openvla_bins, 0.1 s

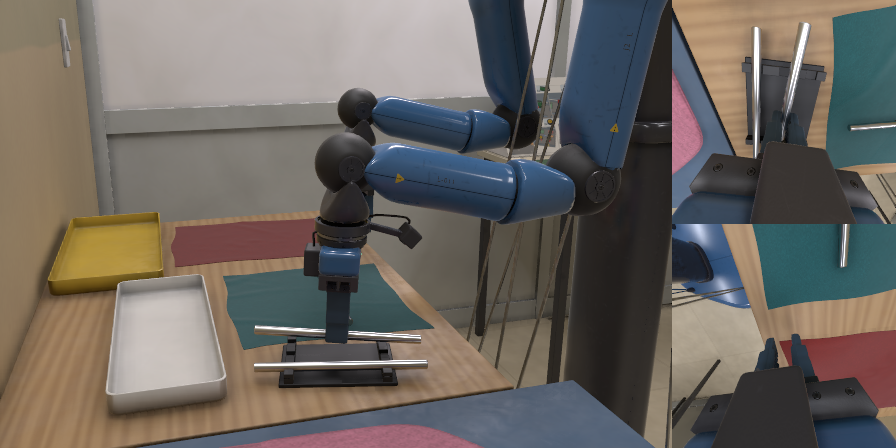R 43 3 1308, 1 96 28, -97 8 -23, 22. L 1 140 897, -5 96 28, 5 -28 96, 11. Base. Camera 434, -1 -96 -28

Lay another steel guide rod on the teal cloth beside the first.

128 128 128 128 128 128 61 129 120 140 127 146 133 0 128 128 128
